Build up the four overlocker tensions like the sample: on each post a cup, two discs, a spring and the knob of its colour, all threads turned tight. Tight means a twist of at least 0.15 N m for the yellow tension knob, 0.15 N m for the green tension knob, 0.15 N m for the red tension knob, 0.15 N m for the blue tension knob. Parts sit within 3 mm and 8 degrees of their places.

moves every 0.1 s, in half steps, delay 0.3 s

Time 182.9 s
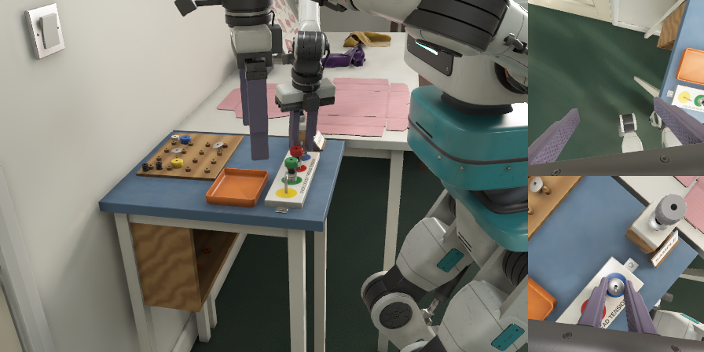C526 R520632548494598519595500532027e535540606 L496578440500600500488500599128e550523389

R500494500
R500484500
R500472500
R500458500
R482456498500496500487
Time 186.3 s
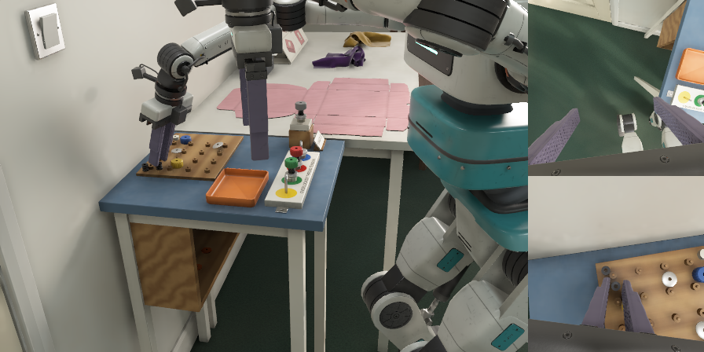C526 R433633544471594517552500586021e515551570 L496578440500600500488500599128e550523389

R500502500
R500502500500500500491
hold
hold
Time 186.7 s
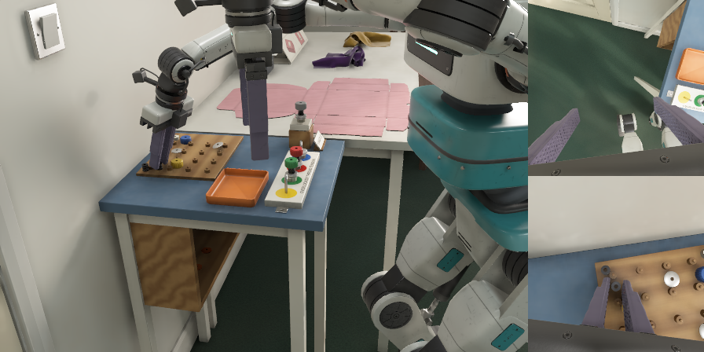C526 R433635544470594517552500586021e515552570 L496578440500600500488500599128e550523389

hold
hold
R500500500500500500497
R500500500500500500497
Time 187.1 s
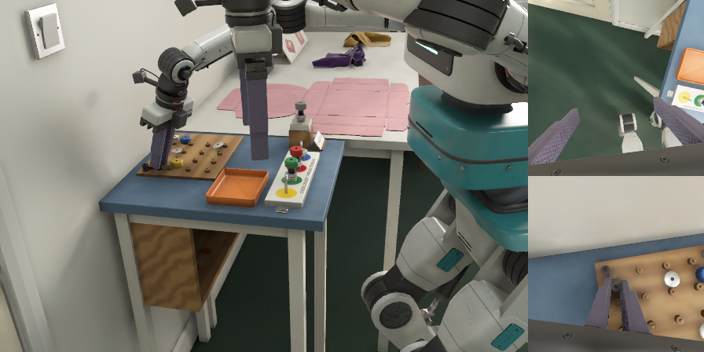C526 R433635544470594517552500586015e515552570 L496578440500600500488500599128e550523389

R500500500500500500497
R500500500500500500497
R500490500500500500497
R500474500500500500497
R512460500500504500497
R532454501500510500497e508458524
R558460505500516500497
R584470505500520498497
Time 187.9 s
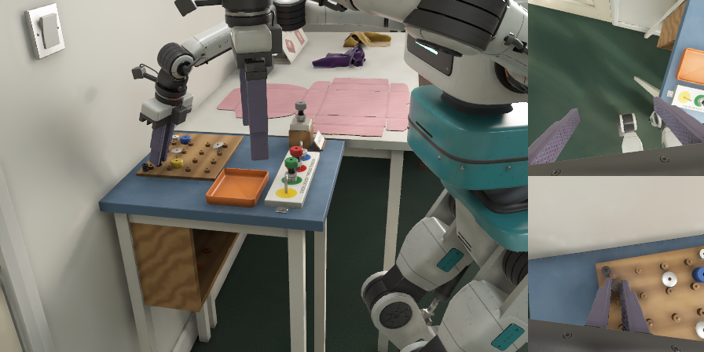C526 R434630543471594518553501585015e515549571 L496578440500600500488500599128e550523389

R600480506500520498497
R606486506502522498497
R608490506500522498497
R606492506500522498497
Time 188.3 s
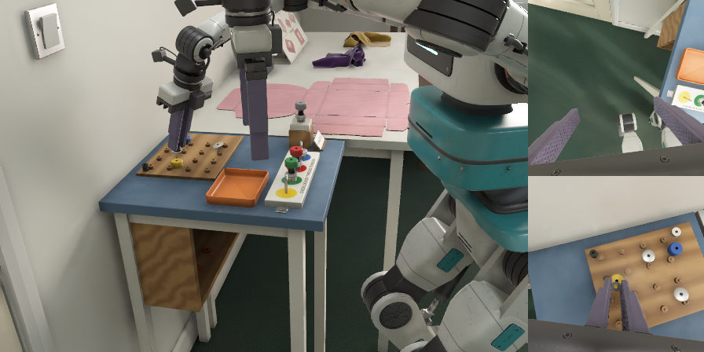C526 R451623544473594521563501577015e520540582 L496578440500600500488500599128e550523389

R606492506500522498497
R606492504500522498497e520480526
R608492504500524498497
R608492506500524496497
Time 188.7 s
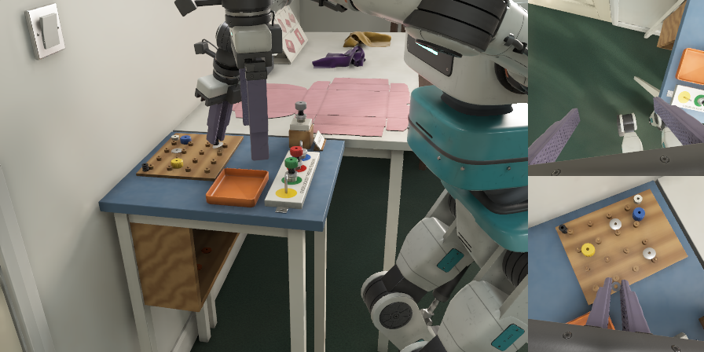C526 R474621546476594526575501566015e525536591 L496578440500600500488500599128e550523389

R606492506500522496497
R606492504500522498500
R600496504502522498497e508488506
R586502505502522498497
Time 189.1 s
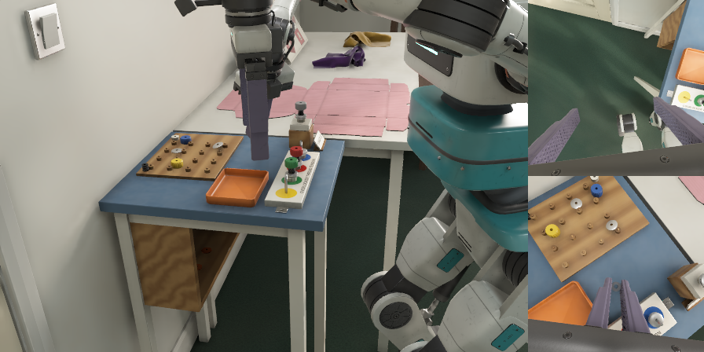C526 R495619547481594528584501554015e529533596 L496578440500600500488500599128e550523389

R566510503500522498497
R544518501500518498500
R524516502500512498500
R510508500
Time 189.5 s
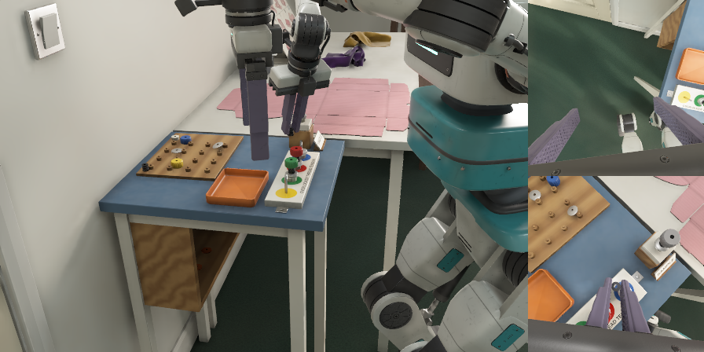C526 R515618548485594532592501539015e531531598 L496578440500600500488500599128e550523389

hold
hold
hold
R500504500
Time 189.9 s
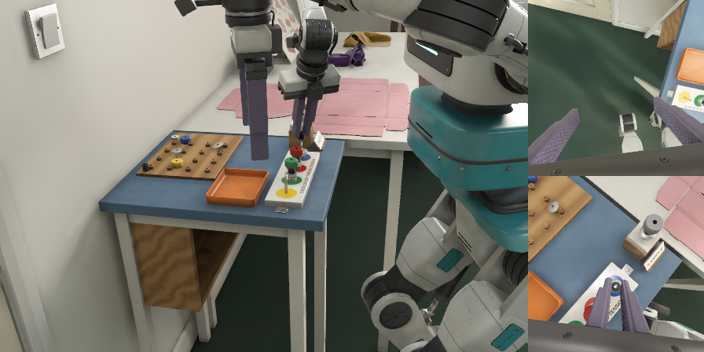C526 R520621548489594533595500532015e530533597 L496578440500600500488500599128e550523389

R500506498
R500508498
R500512500
R500520500
R500528500
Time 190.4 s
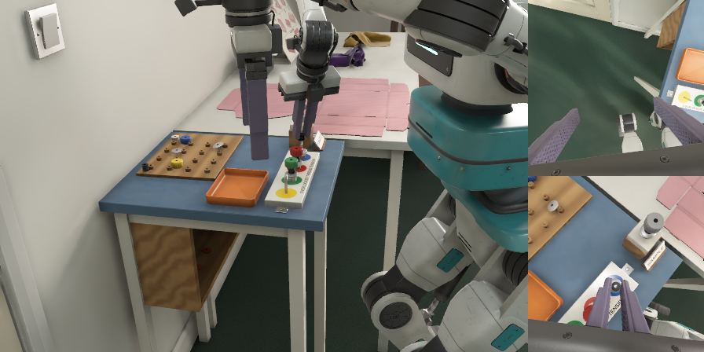C526 R520622548489594533595500533015e530533597 L496578440500600500488500599128e550523389

R500526500
R500520500
R500510500
hold
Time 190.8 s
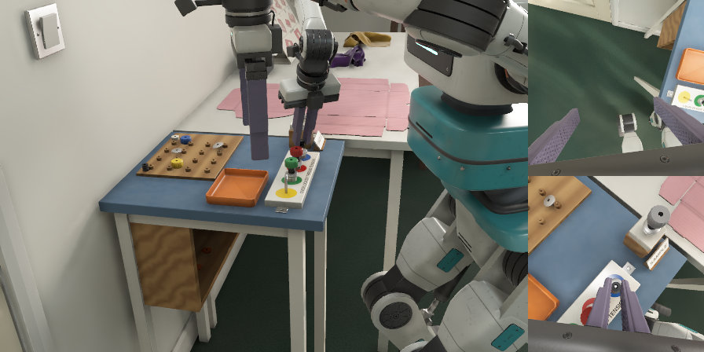C526 R520627548489594533595500533015e528535596 L496578440500600500488500599128e550523389

hold
R500502500500500500520
hold
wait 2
R500500500
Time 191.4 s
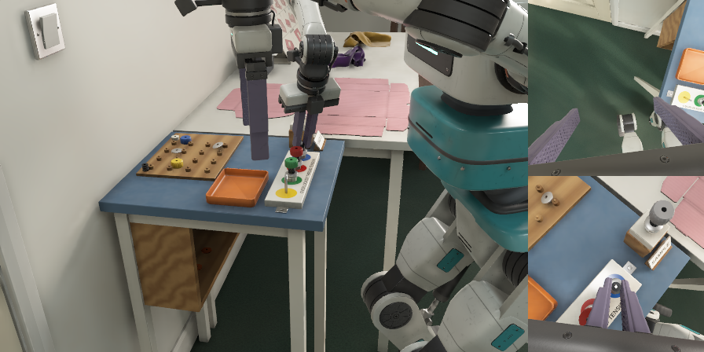C526 R520629548489594533595500533015e528537596 L496578440500600500488500599128e550523389

hold
R500496500
R500488500
R500478500
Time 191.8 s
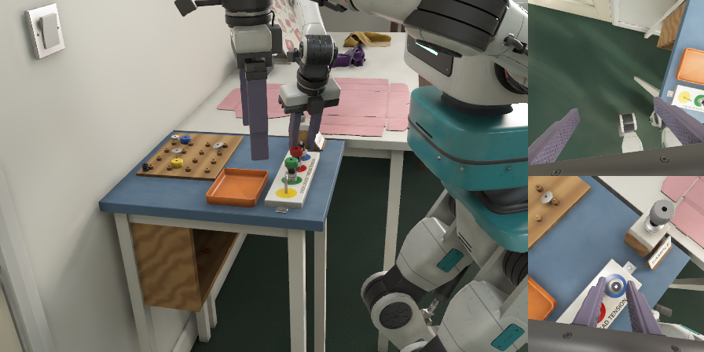C526 R520629548489594533595500533035e527537596 L496578440500600500488500599128e550523389

R500470500
R488470506498498498500e516480516
R466474519496492498500
R444484531492486498500
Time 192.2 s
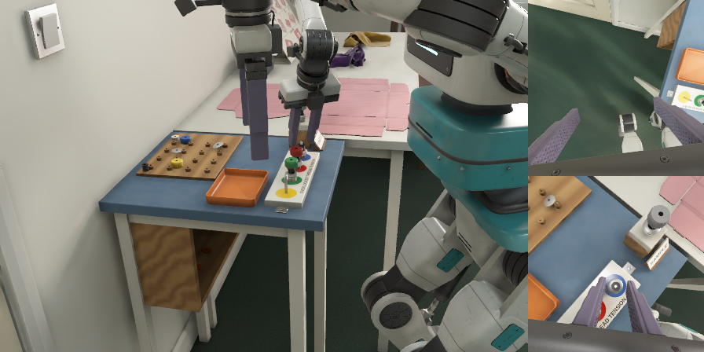C526 R520625548489594533595500533035e528536596 L496578440500600500488500599128e550523389

R427498541490480496500
R417506547492478496500
R413510547492478496500
R409510545492478496500
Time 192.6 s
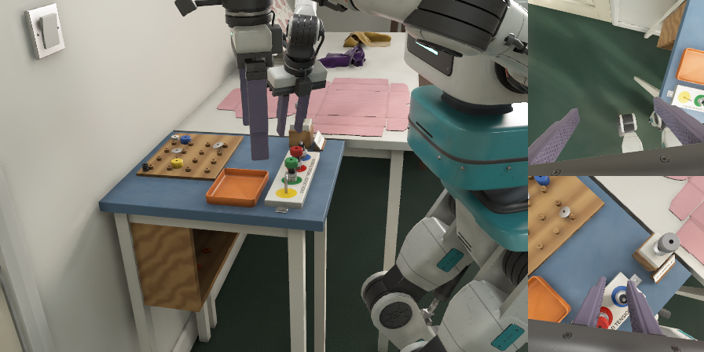C526 R511621553488596527592500540035e534534603 L496578440500600500488500599128e550523389

R409508543492478494500e506508508
R409506539492478494500e496504498
R407506538492478496500e488506490
R407506538492478496500
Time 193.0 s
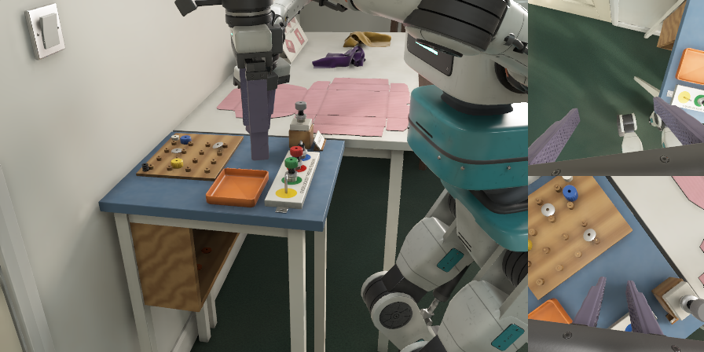C526 R491623563488598518584500554035e540538611 L496578440500600500488500599128e550523389

R405506538492476494500
R407508538492476494500
R409510535494478494500
R417514533494478494500
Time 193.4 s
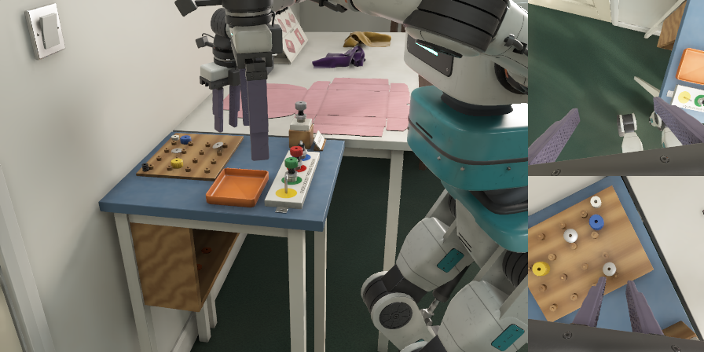C526 R471624572491599510574500568035e537540608 L496578440500600500488500599128e550523389

R428520527494478494500
R446526519496480494500
R468528509496482494500
R484524502498486496500
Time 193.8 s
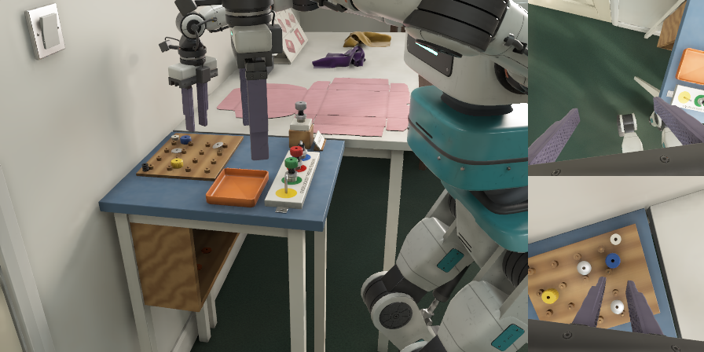C526 R451627580496600503561500579035e527545598 L496578440500600500488500599128e550523389

hold
R498502500
hold
hold
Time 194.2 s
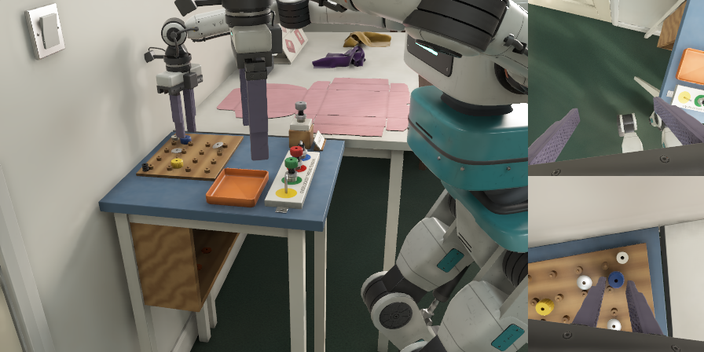C526 R445632582500600500552500586035e520553585 L496578440500600500488500599128e550523389

R500508500
R500514502
R500518500
R500516500
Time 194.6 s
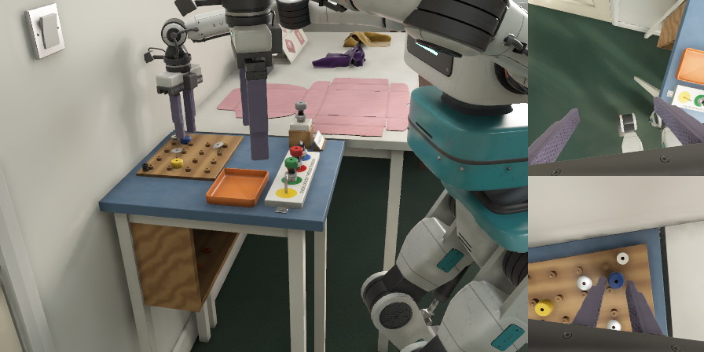C526 R445632583500600500552500586035e520553585 L496578440500600500488500599128e550523389

R500512500
R500508500
hold
hold
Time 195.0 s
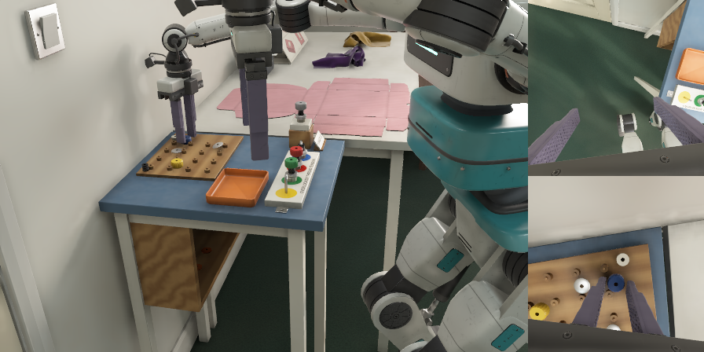C526 R445636583500600500552500586035e519555584 L496578440500600500488500599128e550523389

R500500500500500500486
hold
hold
hold
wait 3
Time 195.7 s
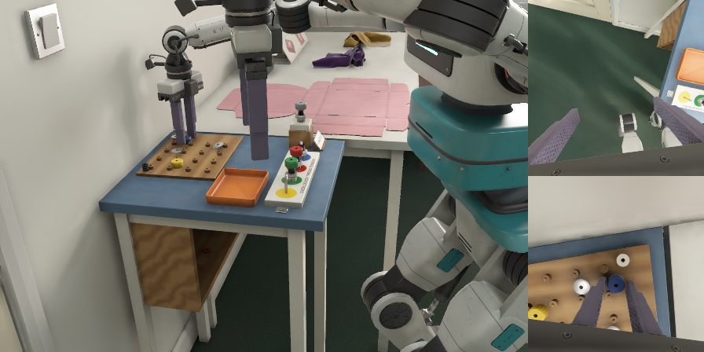C526 R445636583500600500552500586035e519556584 L496578440500600500488500599128e550523389

R500500500500500500492
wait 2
R500482500
R502466500500498500500
R520456494500490500500
R540456483500482500500
R564464475498478500500
